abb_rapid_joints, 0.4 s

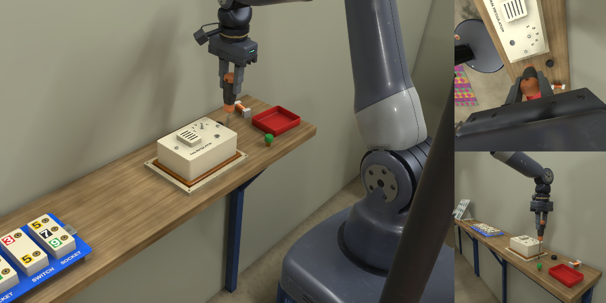R joints 4 35 76 0 69 78, 548 -35 174, 1 0 -100, 99 13 1, 32. Torso joints 525. Base. Camera -242 671 720, 61 -55 -57, -64 -76 4
MoveAbsJ [4.2,34.9,76.0,0.1,68.5,78.1], vmax, fine, tool0;
g_MoveTo 31.6;
Set_torso [524.5];
Set_base [0.0,0.0,0.0];

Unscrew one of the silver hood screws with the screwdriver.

MoveAbsJ [4.4,34.3,75.2,0.6,70.2,77.7], vmax, fine, tool0;
g_MoveTo 21.6;
Set_base [-0.2,0.0,0.0];
